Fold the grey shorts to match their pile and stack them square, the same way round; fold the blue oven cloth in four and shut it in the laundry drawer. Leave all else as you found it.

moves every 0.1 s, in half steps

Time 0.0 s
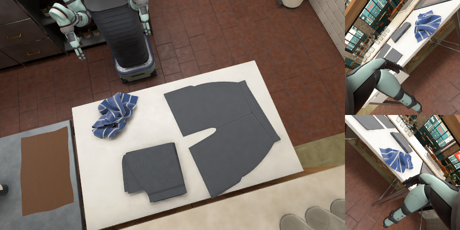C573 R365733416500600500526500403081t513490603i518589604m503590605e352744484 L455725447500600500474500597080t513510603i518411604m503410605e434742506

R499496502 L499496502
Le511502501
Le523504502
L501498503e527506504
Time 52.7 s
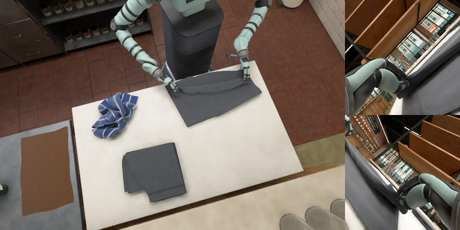C573 R494761366549570448547428449000t513536602i519547605m504549605e415728453 L596762385512569429488572568000t514464603i518451606m504453605e627737495

R496508513 L498502508500502500500
R497504507
L501498503
hold
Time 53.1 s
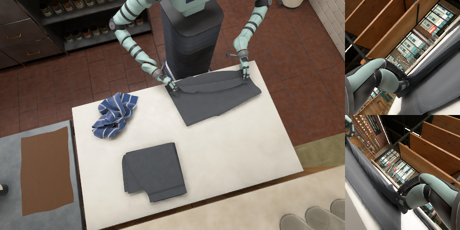C573 R493763368550570449548428450000t513536602i519547605m504549605e414727453 L596763386511570429489572569000t514464603i518451606m504453605e627737495

hold
R500494504499500502500t504526486i497481490
R500494504501500503500t502519492i497486494m500492496 L498494504502500501500t502480490i499518492m500507496
R500494504t501504499i498496498m500498498 Lt500496498i500507497m500501499
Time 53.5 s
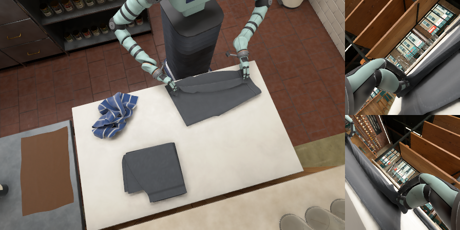C573 R493763368549570449549429449000t512536603i517548605m504549605e414727453 L596763386511570430489571569000t513464603i516451606m504453605e628736495

R499494502501500503500t500493502i500502500m499502500 L498494504504500500500t499506501i501500499m500498500
R499494502503500504500t501488502i502506500m500506500 Lt500512501i502495499m500493500
R500494504t501490501i501504500m500503500 L501494503502500501500t499508501i501497500m500496500
R500494504502500501500t500489500i500507500m500506500 L501494503504500502500t500512500i500493500m500493500
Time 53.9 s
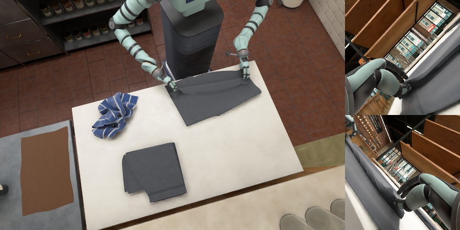C573 R493763368548572450550431448014t513526604i518553605m504553605e414727454 L596763386511572431488569571014t513474604i518448605m504447605e628736495

R500494504503500504500t500497500i500502500m500501500 L498494504t500504500i500497500m500497500
R501494503t500494500i500506500m500506500 L498494504503500499500t500506500i499493500m500494500
R501494503502500501500t500498500i500503500m500503500 L498494504504500500500t500502500i500497500m500497500
R501492503502502501500t500494500i500507500m500507500 Lt500505500i500494500m500494500
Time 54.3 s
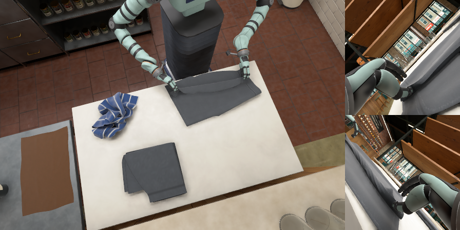C573 R493762369547574451551433447024t513521604i518558605m504558605e413726454 L595762386511574434488567573026t513480604i518442605m504442605e629735494

R500494504501502503500t500498500i500502500m500502500 L500494504502500501500t500502500i500498500m500497500
R500494504501500503500t500493500i500507500m500507500 L500494504504500502500t500506500i500494500m500494500
R500494504503500504500t500497500i500502500m500502500 L499494502t500503500i500497500m500497500
R499494502503500504500t500493500i500507500m500507500 L499494502503500499500t500507500i500493500m500494500
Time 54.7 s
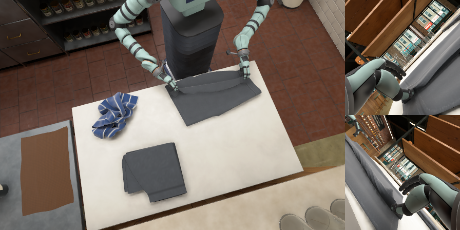C573 R493762369545576452552435445035t513516604i518563605m504563605e414727455 L595762387510575435488566575036t512485604i518437605m504436605e630735494

R499494502 L500494504503500499500
L501494503502500501500
Rt500498500
Lm500499500
hold
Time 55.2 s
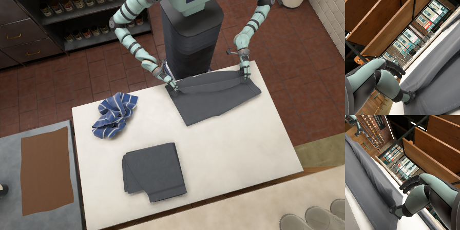C573 R493761369544576453553435445044t512511604i518568605m504568605e414727455 L595761387510576436488565575045t512489604i518432605m503432605e630734493

R501496503502500501500t500497500i500502500m500502500 L499496502500498500500t500502500i500498500m500497500
R504490502506502505500 L502490501506496501500m500498500
R506484501509504509500m500502500 L503484499512494503500t500502500i500498500m500498500
R506482501513506511500t500497500i500503500m500504500 L503482499516494503500t500504500i500496500m500497500
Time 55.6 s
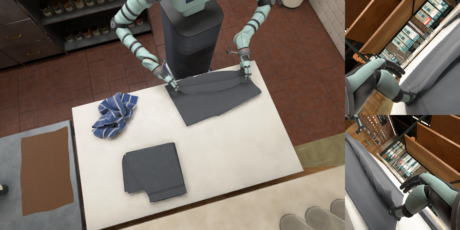C573 R494760369541580455554439442048t512509604i518570605m504570605e415729456 L596760386511579440485561578048t512491604i518430605m503430605e630734492

R506480501514508513500m500502500 L504482500520492505500t500502500i500498500m500498500
R509480500515510514500t500495500i500505500m500505500 L505482498522492506500t500505500i500495500m500495500e507484472
R511482501519510516500t500498500i500502500m500502500 L504482497522492504500t500502500i500498500m500498500e505484467
R512484499521508517500t500494500i500506500m500506500 L504482497524490505500t500507500i500494500m500494500
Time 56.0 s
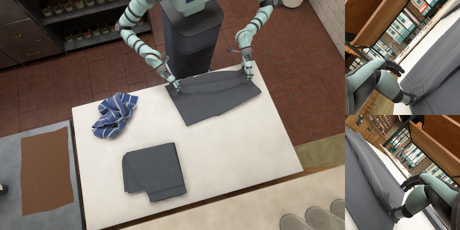C573 R495757369529588464555453431056t512505604i518574605m503574605e420734455 L597757386511588454478547585056t512495604i518426605m503426605e631731486

R510486498521510517500t500498500i500502500m500502500 L504486495528490507500t500502500i500499500m500499500
R512488497523510518500t500493500i500507500m500507500 L504490495528490507500t500506500i500494500m500494500
R514492498523510516500t500498500i500502500m500502500e527512449 L505492498527490509500t500502500i500498500m500498500
R514496498523510516500t501493500i500506500m500507500e531510446 L505496498527490509500t500507500i500493500m500493500
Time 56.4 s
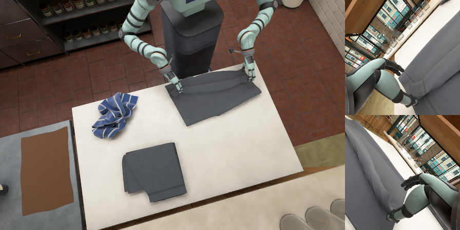C573 R498756368514597480554475420067t512499604i518579605m503579605e425737445 L598756386508597476468525592067t512500604i518421605m503421605e629729479

R517498497525510517500t501498500i500502500m500502500 L505500498527490509500t500502500i500499500m500498500
R517500497525510517500t500493500i500507500m500507500 L506504496526490510500t501506500i500494500m500493500
R515504496523510516500t500498500i500502500m500503500 L506506496526490510500t501502500i500498500m500498500
R512504497522508515500t500494499i500506499m500507500 L504508497526492510500t500507499i500494499m500493500e490486471
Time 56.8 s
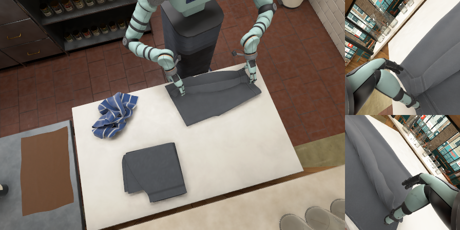C573 R501757368502600498549497413080t513493604i518585606m503585606e432737433 L599758385501600497460503592078t513506604i518415605m503416605e626728473

R512504499520506514500 L503510499523492511500i500496499
R510508498521506512500 L503510499520492510500t500504499
R507516499520506510500 L503514499518494509500
R504524500516504508500 L501518498516496508500
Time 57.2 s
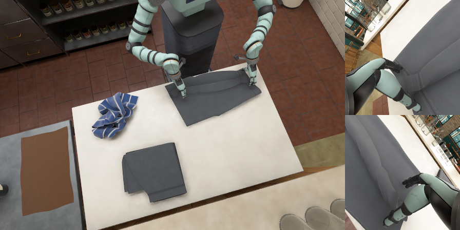C573 R502761367494599513545514412081t513490603i518589604m503590606e437736424 L599761385494599513456486589080t513510603i518411604m503411605e624726468

R503526499514502509500 L501520498514498507500
R502516501 L500510500
R501504503502502501500 L499500502502500501500
hold
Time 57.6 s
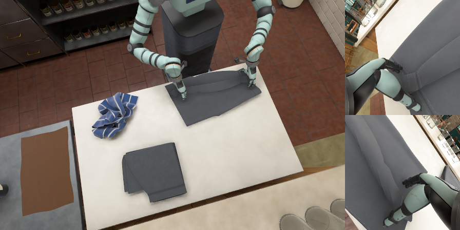C573 R503764367491598518543520412081t513490603i518589604m503590606e439736422 L599764384491598518456480588080t513510603i518411604m503411605e622725466

hold
hold
hold
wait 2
R502496510 L497500507
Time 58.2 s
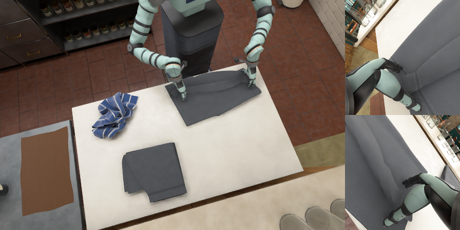C573 R503764367491598518543520412081t513490603i518589604m503590606e439736423 L599764384491598518456480588080t513510603i518411604m503411605e622725466

R505496518 L490502511
R505498522 L489502513
R503498521500498500500 L489500514
R500498518 L490498515
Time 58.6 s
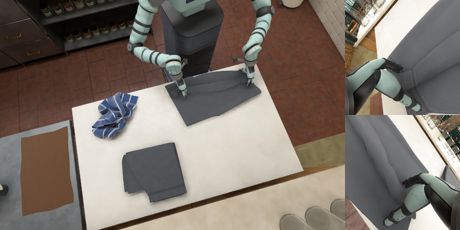C573 R503764371491598518544520412081t513490603i518589604m503590606e439737424 L596765387491598518456480588080t513510603i518411604m503411605e622727467

R498496517 L492496516
R496494518 L493492514
R494494517 L495488515
R495494515e497506510 L494486517
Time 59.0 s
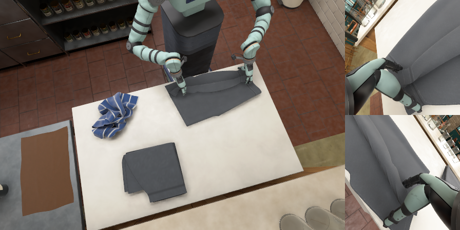C573 R503764374491598518544520412081t513490603i518589604m503590606e437737426 L595764389491598518456480588080t513510603i518411604m503411605e622728469

R496492513 L492486516
R494490513 L493488514
R494490513 L493488514
R496492513 L492490516
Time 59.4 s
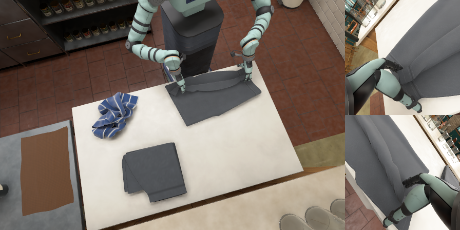C573 R501762377491598518544520413081t513490603i518589604m503590606e436738428 L593761393491598518456480588080t513510603i518411604m503411605e623728470

R496492513 L491492518
R495492515 L493492519
R495494515 L493494519
R493496514 L491496518
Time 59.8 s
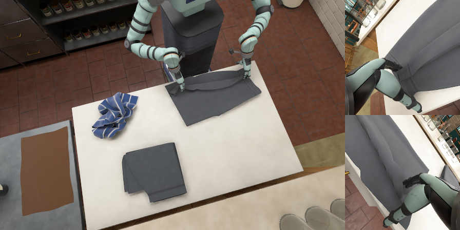C573 R500761379491598518544520412081t513490603i518589604m503590606e434737429 L592760396491598517456481588080t513510603i518411604m503411605e623730472

R493496514 L491498518
R495496515 L491500518
R495498515 L491500518
R492498516 L492502516
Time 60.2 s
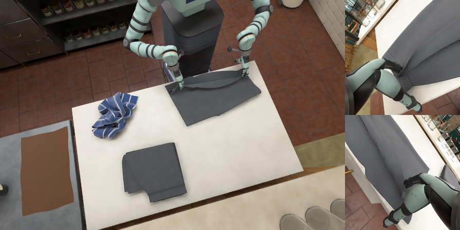C573 R499761383491598518544520412081t513490603i518589604m503590606e432737432 L590761400491598518456480588080t513510603i518411604m503411605e623731474

R492498516 L492502516
R494500517 L494502517
R492502516 L494502517
R492502516 L492504516
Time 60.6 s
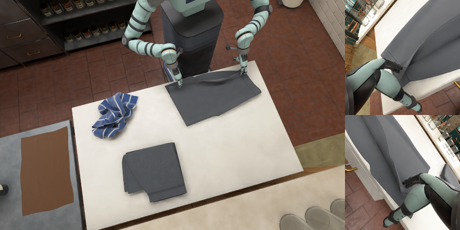C573 R497762386491598518544520413081t513490603i518589604m503590606e430737435 L588762403491598518456480588080t513510603i518411604m503411605e623732476

R491502518 L492504516
R491502518 L491502518
R491502518 L491502518
R491500518 L492502516
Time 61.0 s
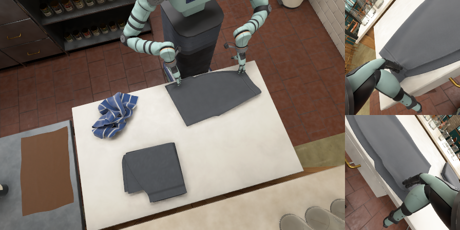C573 R495763389491598518544520412081t513490603i518589604m503590606e428737438 L586763406491598518456480588080t513510603i518411604m503411605e622734478

R492500516 L494502517
R492500516 L493500519
R494500517 L492500516
R497498512 L495500511
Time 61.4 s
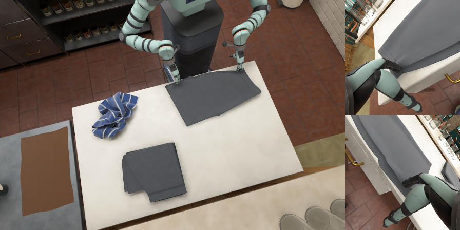C573 R493764393491598518544520412081t513490603i518589604m503590606e426736442 L584764410491598518456480588080t513510603i518411604m503411605e622735480

L497498505
R499498502
hold
hold
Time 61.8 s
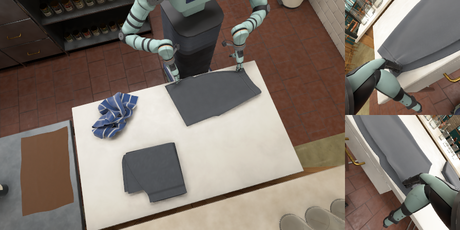C573 R493764393491598518544520413081t513490603i518589604m503590606e426736442 L584764410491598518456480588080t513510603i518411604m503411605e622736480

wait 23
R501492503i500499500 L501494503t500498501i500502501m500502500
R504470502496494498500t500502501i499498501m500499500e499498493 L506470501496506500500e515486496
R507448499493488497500t500509502i499494501m500496500 L509448500492514498500t500496501i500504501m500503500
R510446498491484496500t500504501i500498500m500495500 L513446500493518497500m500501500
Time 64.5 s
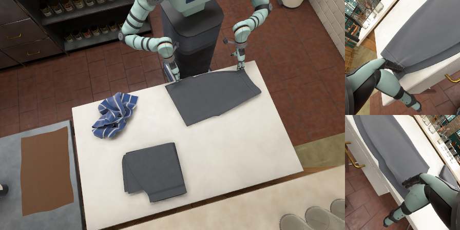C573 R494758392492599515548517414081t513492604i518586605m503588605e425735440 L585758410493599515461483590080t513509604i518414605m503413605e625733480

R512454497494480495500t500508502i500495501m500497500 L520454496493520497500t500490503i499507502m500504501
R519464498494478495500t500501500i500499500 L526462493492524498500t500497500i500503500m500505500
R523470498494476495500t500502500i500496500m500496500 L532468489492528498500t500497500i500503500m500505500
R529474501494472495500t500500499 L540470486492530498500i500500499m500504500
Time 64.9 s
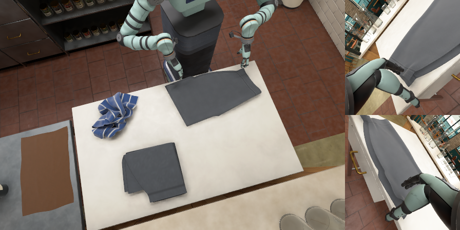C573 R498750391493599508562511423073t513498605i518581606m503585605e424732435 L591750408497599510478489597072t513503605i518420607m503418605e631728481

R533476500494470495500t500502499i500497500m500496500 L545472484491530500500i500500498m500505500
R538478500494470495500i500497500m500495500e520506476 L552476481491532500500i500502498m500505500
R541482502495470493500t500503500i500496500 L558480477492532498500t500500499i500504498m500505500
R545486504496470494500t500505500m500495500 L561484474492532498500t500498499i500500499
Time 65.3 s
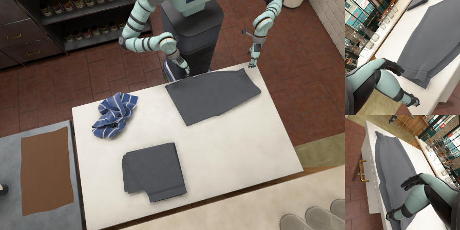C573 R506746391496600502579504439065t513500604i518577606m503579605e428733429 L602745402500600505501495600066t513502605i518424606m503423605e638723485

R547488503495472496500t500505500i500497500m500495500 L562486472493530501500t500497500i500503500m500503500
R547490503497474496500t500508500i500496500m500498500 L562490472495528502500t500496500i500502500
R545492504500474496500t500516500i500490500m500495500 L560492473496528500500t500495500i500503500m500502500
R539494506500478496500t500501500i500501500m500499500e532508480 L554494475496524500500
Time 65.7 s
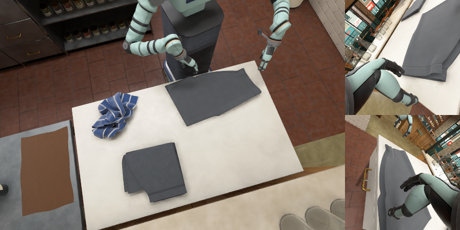C573 R517744391499600500590501457051t513509605i518571606m503574605e434733422 L616743396500600501524499597059t513498605i518426605m503426605e642718486

R533494505499482497500i500502500m500499500e529510485 L546494478496520500500t500495500i500504500m500503500
R518496504499488497500e519504489 L528496489498512499500t500489500i500508500m500505499
R505498503e506502496 Lt500499500i500499500m500500499
Re503502499 Lt500502500i500497500m500498500
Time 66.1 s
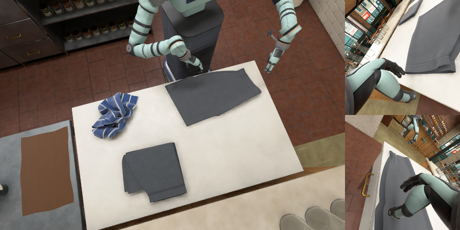C573 R521744392500600500594500465054t513507605i518573606m503573605e438735420 L622743392499600500533500594047t513490605i518431605m503430605e642717484

Rt500499500
hold
hold
L497498501
R497498501 L497500501
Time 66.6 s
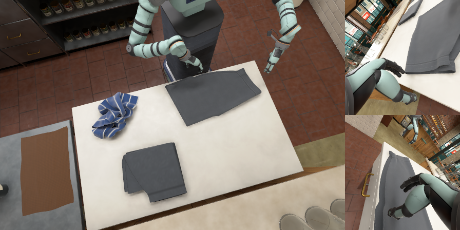C573 R521744392500600500594500465055t513506605i518573606m503573605e438735420 L622743392500600500533500594054t513494605i518427605m503427605e642717484

hold
hold
R499498502
hold
B503502495
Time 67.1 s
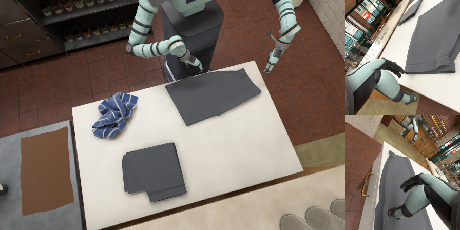C573 R521744391500600500594500465055t513506605i518573606m503573605e438735420 L622743392500600500533500594054t513494605i518427605m503427605e642717484

B511507481
B522513464
B530518451
B534520444
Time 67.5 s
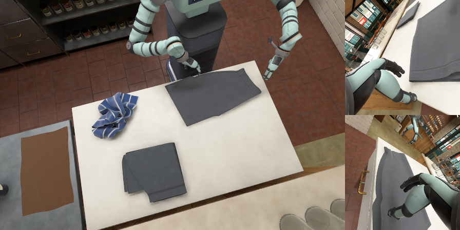C573 R519744387501600499590499456055t513506605i518573606m503573605e440735423 L619743378500600499542500591054t513494605i518427605m503427605e649717467

B533519447
B526516457
B515510474
hold
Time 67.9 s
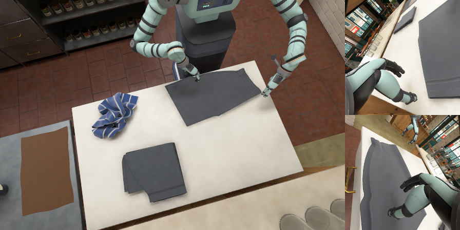C573 R518745379500600500583500445055t513506605i518573606m503573605e442735427 L617744357499600500553500585054t513494605i518427605m503427605e656717444

hold
hold
hold
hold
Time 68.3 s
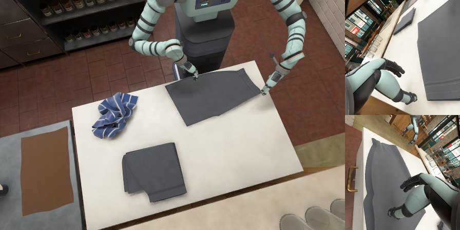C573 R516744381500600499583499445055t513506605i518573606m503573605e442735427 L615743359500600500553500584054t513494605i518427605m503427605e655717443

hold
hold
hold
hold
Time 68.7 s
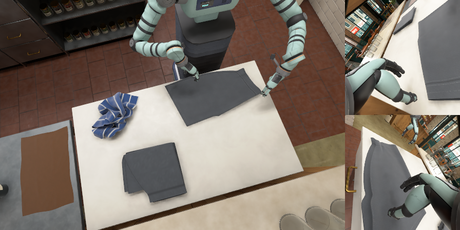C573 R517744380500600500583500445055t513506605i518573606m503573605e442735427 L615743359500600500553500585054t513494605i518427605m503427605e656717443

hold
R519498504500492500500 L500498502500502500500
R541498509500484500500i500499500m500499500 L497498503500504500500t500499500i500501500
R551498512500480500500t500504500 L497500505500504500500m500501500
